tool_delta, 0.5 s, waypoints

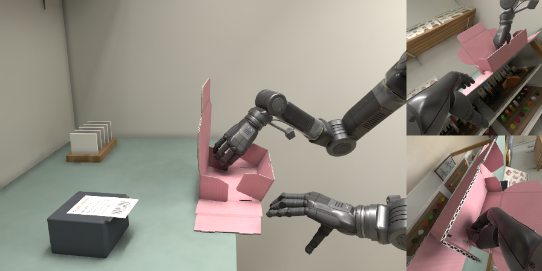R 61 374 1004, -55 77 34, -37 14 -92, 0, tips 15 42 124, 20 54 126, 6 51 124, -12 48 119, -28 51 109. L 187 400 680, -57 74 35, 64 67 -38, 92, tips 15 7 125, 21 -100 125, 4 -100 125, -13 -101 122, -28 -100 105. Base. Camera 1200, 0 28 96, 100 1 0

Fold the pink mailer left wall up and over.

R507501506501502499500t506538477i499475488m500491495r500499499l500500500 L493532531514491492501t500500500m501500500r500500500l500500500
